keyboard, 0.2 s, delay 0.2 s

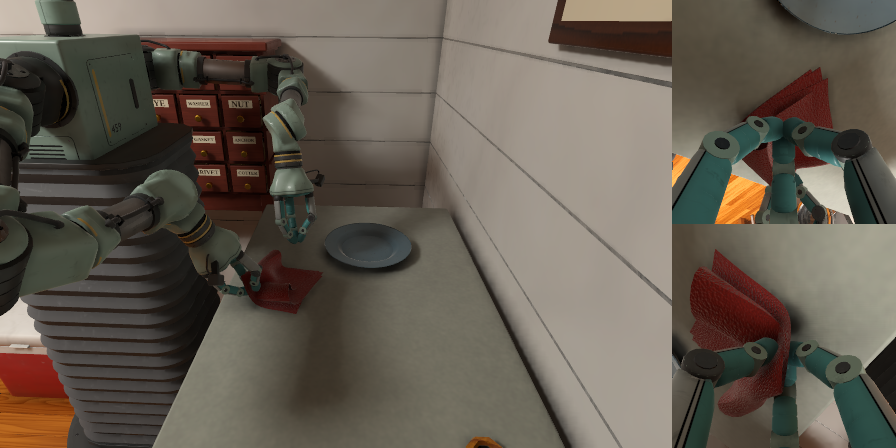R -171 465 614, 41 89 22, -90 35 28, 0, tips 0 -13 147, 5 2 147, -5 4 147. L -85 422 738, 9 94 -32, 97 -15 -17, 0, tips 0 7 147, 6 -4 148, -7 -4 148. Camera 500, 0 47 88, 100 -1 0

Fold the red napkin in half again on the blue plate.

R> z37 L> a13 f11 w13 k6 e2
